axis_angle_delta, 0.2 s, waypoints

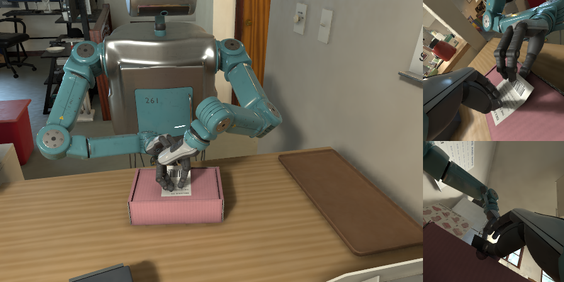R 461 16 107, 88 33 -35, 36 2 93, 21, tips 15 28 125, 24 64 125, 6 64 125. L 530 9 90, 1 3 -100, 10 99 4, 8, tips 15 -35 125, 21 -58 125, 4 -58 125. Base. Camera 1239 -20 593, -87 15 -47, 16 99 1

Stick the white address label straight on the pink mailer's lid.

right position: -0.7 0.1 0.3; rotation: 0.80 0.30 0.51 0.1; gripper: 2.1; thumb: -0.1 0.0 0.0; index: 0.0 0.0 0.0; middle: 0.0 0.0 0.0
left position: 0.0 0.0 -0.8; rotation: 0.97 0.24 0.01 0.6; gripper: 1.5; thumb: 0.0 0.0 0.0; index: 0.0 -1.2 0.3; middle: 0.0 -0.2 0.1
base: 0.0 0.0 0.0
